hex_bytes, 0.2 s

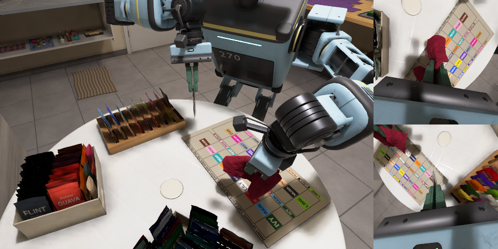R 19 361 574, 7 94 -33, -100 8 3, 4. L 156 437 343, -17 94 29, 59 -14 80, 11. Base. Camera 570, 0 66 75, 100 0 0

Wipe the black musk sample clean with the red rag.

968671914924986B4EF725AD8BE76C7588CAAE0EE1800800800
